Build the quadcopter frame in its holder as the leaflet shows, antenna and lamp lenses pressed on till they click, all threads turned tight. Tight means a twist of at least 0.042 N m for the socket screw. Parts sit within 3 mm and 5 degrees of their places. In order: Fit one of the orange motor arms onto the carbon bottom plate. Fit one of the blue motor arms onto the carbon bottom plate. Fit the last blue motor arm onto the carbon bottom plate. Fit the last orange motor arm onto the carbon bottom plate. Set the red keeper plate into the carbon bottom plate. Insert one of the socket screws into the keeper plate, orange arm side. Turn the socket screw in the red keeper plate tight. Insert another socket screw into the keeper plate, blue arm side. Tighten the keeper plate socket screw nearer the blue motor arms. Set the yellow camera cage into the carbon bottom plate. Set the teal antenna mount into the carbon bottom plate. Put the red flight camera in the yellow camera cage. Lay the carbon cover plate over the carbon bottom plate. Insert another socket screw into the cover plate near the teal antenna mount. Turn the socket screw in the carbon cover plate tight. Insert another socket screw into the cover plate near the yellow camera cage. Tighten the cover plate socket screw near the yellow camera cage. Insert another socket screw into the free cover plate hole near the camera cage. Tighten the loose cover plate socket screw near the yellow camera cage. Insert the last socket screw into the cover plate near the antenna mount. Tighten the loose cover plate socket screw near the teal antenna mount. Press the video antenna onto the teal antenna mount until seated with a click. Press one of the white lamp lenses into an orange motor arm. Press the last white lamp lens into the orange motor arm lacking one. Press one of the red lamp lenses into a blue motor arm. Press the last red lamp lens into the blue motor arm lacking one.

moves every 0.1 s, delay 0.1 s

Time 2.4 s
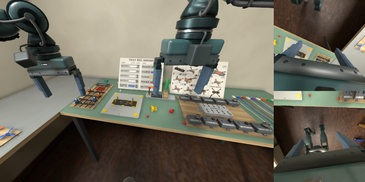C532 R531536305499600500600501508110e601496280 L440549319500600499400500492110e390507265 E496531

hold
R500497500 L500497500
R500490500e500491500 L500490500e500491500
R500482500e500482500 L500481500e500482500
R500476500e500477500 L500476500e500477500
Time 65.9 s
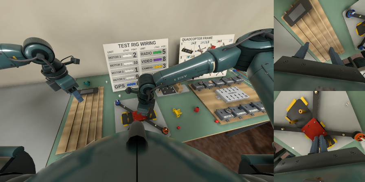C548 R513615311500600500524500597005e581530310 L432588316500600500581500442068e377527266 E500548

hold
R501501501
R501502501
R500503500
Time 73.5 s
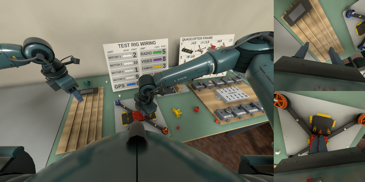C548 R513615311500600500549500413005e582531310 L432588316500600500581500442068e377527266 E500548

R500500500500563500500
R500500500500563500500e500498500
R500500500500564500500
R500500500500563500500
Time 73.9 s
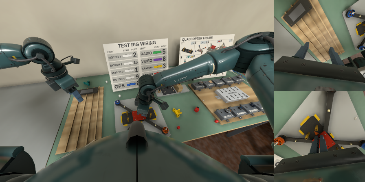C548 R513615311500600500462500407005e582531310 L432588316500600500581500442068e377527266 E500548

R500500501500563500500
R500500501500562500500e501499500
R500500501500562500500
R500500501500563500500
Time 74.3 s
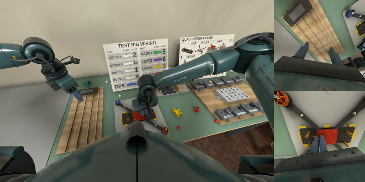C548 R513615311500600500404500471005e582532310 L432588316500600500581500442068e377527266 E500548

R500500501500562500500e500500500
R500500501500563500500
R500500501500563500500
R500500501500563500500
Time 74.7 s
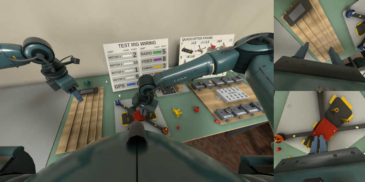C548 R513615311500600500418500557005e582532310 L432588316500600500581500442068e377527266 E500548

R500500501500559500500e500499500
R500500501500538500500
R500500500500515500500
hold
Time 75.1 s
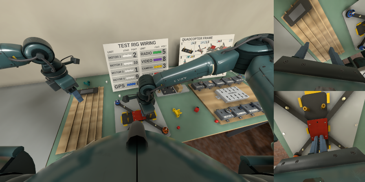C548 R513616311500600500471500596005e582532310 L432588316500600500581500442068e377527266 E500548

hold
R500500500500475500510
R500500500500450500507
R500500500500438500500
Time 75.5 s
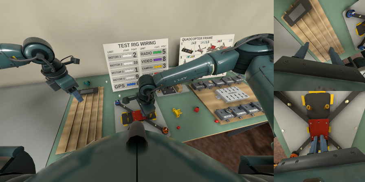C548 R512615311500600500441500581012e582532310 L432588316500600500581500442068e377527266 E500548

R500500500500438500500e499498500
R500500500500436500500
R500500500500436500500
R500500500500436500500
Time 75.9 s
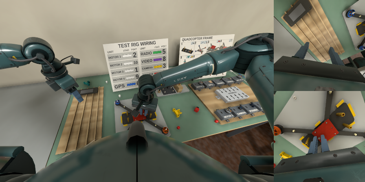C548 R513616311500600500401500516012e582532310 L432588316500600500581500442068e377527266 E500548

R500500500500437500500e500496500
R500500500500437500500
R500500500500438501500
R500500500500437501500
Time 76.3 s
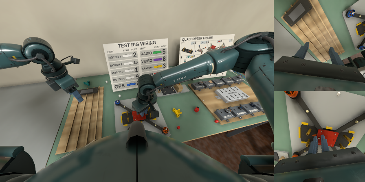C548 R513615311501600500426500433012e581531310 L432588316500600500581500442068e377527266 E500548

R500500500500437500500e501497500
R500500500501437500500
R500500500500437500500
R500500500500436500500
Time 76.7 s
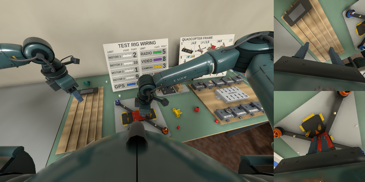C548 R513615311500600500506500400012e581531310 L432588316500600500581500442068e377527266 E500548

R500500500500437500500e499498500
R500500500500437500500
R500500500500437500500
R500500500500437500500
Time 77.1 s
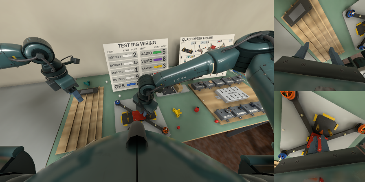C548 R513616311500600500587500451012e581531310 L432588316500600500581500442068e377527266 E500548

R500500500500437500500e500498500
R500500500500438500500
R500500500500437500500
R500500500500437500500
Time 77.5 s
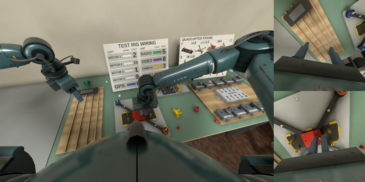C548 R512616311500600500596500527012e581531310 L432588316500600500581500442068e377527266 E500548

R500500500500437500500e499498500
R500500500500437500500
R500500500500445500488
R500500500500486500500
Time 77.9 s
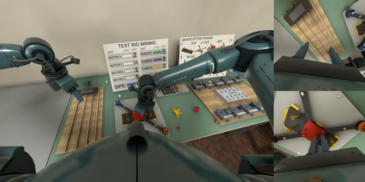C548 R512616311500600500540500592011e581531310 L432588316500600500581500442068e377527266 E500548

R500500500500532500500e500499500
R500500500500557500500
R500500500500563500500
R500500500500564500500e500500500
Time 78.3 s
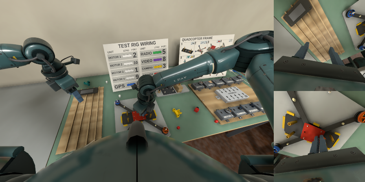C548 R513616311500600500574500567005e581531310 L432588316500600500581500442068e377527266 E500548

R500500500500563500500
R500500500500563500500
R500500500500563500500e500500500
R500500500500564500500
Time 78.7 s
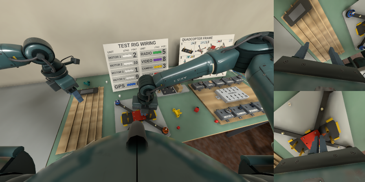C548 R513616311500600500599500484005e581531310 L432588316500600500581500442068e377527266 E500548

R500500500500563500500
R500500500500563500500e500500500
R500500500500562500500
R500500500500563500500
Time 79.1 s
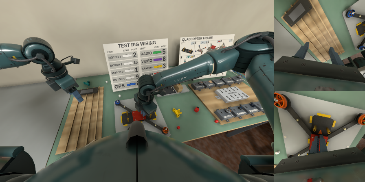C548 R513616311500600500549500413005e581531310 L432588316500600500581500442068e377527266 E500548

R500500500500564500500e501499500
R500500500500564501500
R500500500500563500500
R500500500500563500500e500500500
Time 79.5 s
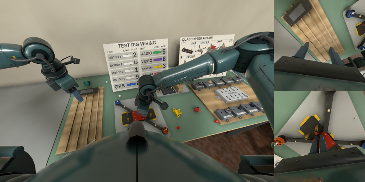C548 R513616311500600500462500408005e582531310 L432588316500600500581500442068e377527266 E500548

R500500501500562500500
R500500501500562500500
R500500501500563500500e500501500
R500500501500564500500
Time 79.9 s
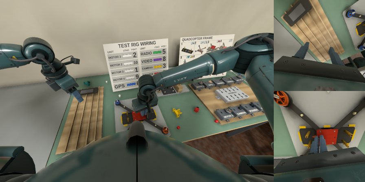C548 R513616311500600500402500482005e582532310 L432588316500600500581500442068e377527266 E500548

R500500501500563500500
R500500501500563500500e500500500
R500500501500563500500
R500500501500563500500
